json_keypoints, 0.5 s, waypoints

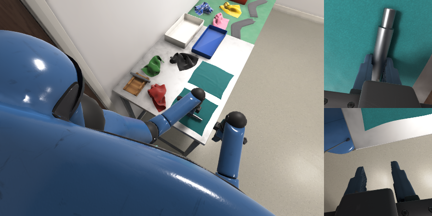R 419 -121 87, 0 0 -100, 100 -6 0, 45. L 501 65 16, 1 0 -100, -100 6 -1, 22. Base. Head 30 64. Camera 85 31 861, 38 22 -90, 50 -87 0
{"right": {"points": [419.8, -121.1, 207.2, 387.0, -119.1, 87.3, 451.9, -123.2, 87.1]}, "left": {"points": [500.6, 64.8, 136.3, 480.4, 66.2, 16.2, 522.0, 63.7, 16.4]}, "base": [0.0, 0.0, 0.000], "head": [0.524, 1.113]}

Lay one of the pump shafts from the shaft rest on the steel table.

{"right": {"points": [419.6, -121.2, 207.3, 386.8, -119.2, 87.4, 451.6, -123.3, 87.2]}, "left": {"points": [500.4, 65.6, 136.1, 471.3, 67.5, 15.9, 530.9, 63.9, 16.2]}}
